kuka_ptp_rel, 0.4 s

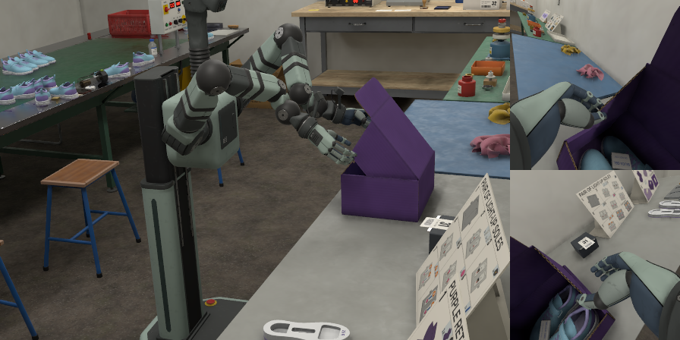R joints 144 31 50 123 63 23 90, 558 -170 208, 73 50 -47, 40 -87 -29, 47, tips 12 10 104, 17 69 106, 4 70 105, -11 70 102. L joints 139 1 44 113 70 29 116, 590 102 194, 85 -37 -37, -36 -93 11, 0, tips 13 -33 104, 20 -44 105, 4 -44 105, -8 -36 47. Torso joints 634. Base. Camera 959 -2017 843, -33 88 -34, 94 33 -6

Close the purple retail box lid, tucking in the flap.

R: PTP_REL {A1 8.57, A2 10.25, A3 1.31, A4 1.83, A5 -1.18, A6 -7.88, A7 -22.32}
R: GRIP(47.5)
L: PTP_REL {A1 -0.03, A2 0.03, A3 -0.02, A4 -0.06, A5 -0.05, A6 0.01, A7 -0.08}
L: SET_thumb({thumb_x -1.2, thumb_y -0.7, thumb_z -0.8})
